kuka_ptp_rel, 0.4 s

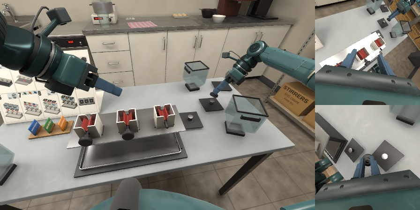R joints 86 56 -88 58 121 -83 -48, 553 -372 120, 6 53 -84, 74 -59 -32, 16. L joints 96 49 -70 127 91 -69 38, 406 59 293, 38 -55 -74, -72 -68 13, 62. Torso joints 308. Base. Camera 111 -15 483, 73 -13 -67, -18 -98 0

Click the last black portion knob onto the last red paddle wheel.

R: PTP_REL {A1 0.08, A2 -2.84, A3 3.86, A4 9.80, A5 7.53, A6 2.01, A7 22.31}
R: GRIP(13.0)
L: PTP_REL {A1 -5.62, A2 -6.27, A3 -2.13, A4 -1.42, A5 -13.78, A6 10.90, A7 -5.87}
SET_torso({t1 2.2})
